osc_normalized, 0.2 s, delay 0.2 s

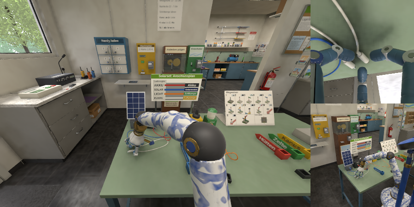R 483 278 786, 6 27 -96, -69 71 16, 30, tips 0 -23 133, 20 11 133, -20 12 133. Base. Camera 32 150 1328, 90 -1 -45, -1 -100 0

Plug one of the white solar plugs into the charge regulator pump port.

[0.012, 0.026, -0.008, 0.000, 0.000, 0.016, 0.58, 0.000, 0.000, 0.000, 0.000, 0.000, 0.000, 0.000, 0.000, 0.000, 0.000, 0.000, 0.000]
